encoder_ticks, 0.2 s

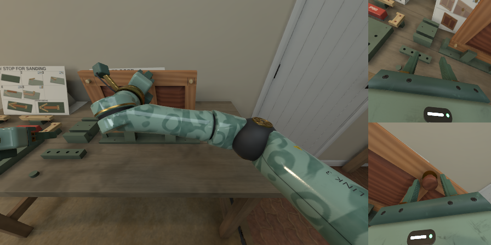R joints 100 -12 -79 81 31 -113 66, 633 135 295, 100 0 0, 0 -64 77, 52. L joints 3 69 33 136 82 -98 72, 490 442 173, 78 17 -61, 21 -98 0, 52. Torso joints 211. Base. Head 0 36. Camera 212 0 429, 81 0 -59, 0 -100 0
3187,1912,1150,2973,2396,767,2796,52,2085,2832,2427,3598,2983,930,2870,52,211,0,0,2048,2048,2458

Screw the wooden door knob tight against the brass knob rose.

3261,1922,1072,2972,2487,763,2548,52,2084,2831,2424,3598,2980,932,2869,52,212,0,0,2048,2047,2458
